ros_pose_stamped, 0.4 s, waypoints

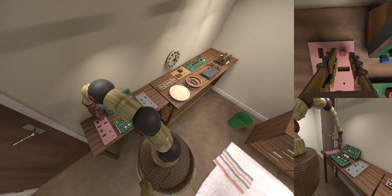R 647 221 61, 0 0 -100, -2 -100 0, 28. Base. Camera 38 149 958, 45 -38 -81, -64 -77 1
pose: {position: {x: 0.6469, y: 0.2209, z: 0.0613}, orientation: {x: 1.000, y: -0.008, z: -0.002, w: 0.001}}
gripper: {position: 0.0280}
base: {forward: 0.0000, left: 0.0000, turn_left: 0.000}

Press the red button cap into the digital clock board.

pose: {position: {x: 0.6466, y: 0.2214, z: 0.0581}, orientation: {x: 1.000, y: -0.008, z: 0.001, w: -0.001}}
base: {forward: 0.0000, left: -0.0001, turn_left: 0.000}
